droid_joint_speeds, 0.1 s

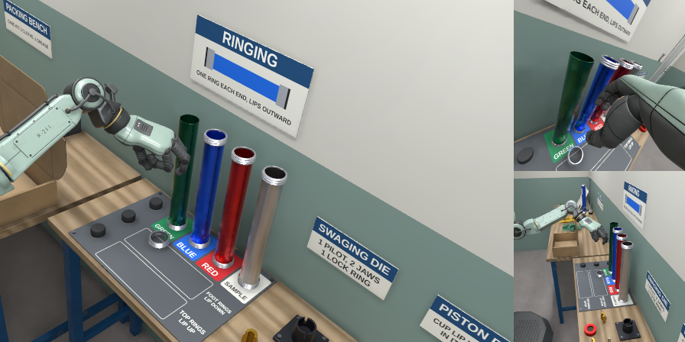R joints -20 13 100 -38 -78 66, 679 88 257, 32 4 -95, 67 -71 20, 60, tips 20 17 148, 31 96 150, 8 96 150, -13 48 80. Torso joints 790. Camera 150 -728 918, 61 57 -55, 76 -63 18

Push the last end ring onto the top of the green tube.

[-0.11, 0.07, -0.76, -0.30, 0.19, 0.60, 0.48, 0.000, 0.000, 0.000, 0.000, 0.000, 0.000, 0.000, 0.000, 0.000, 0.000, 0.000, 0.000, 0.000]
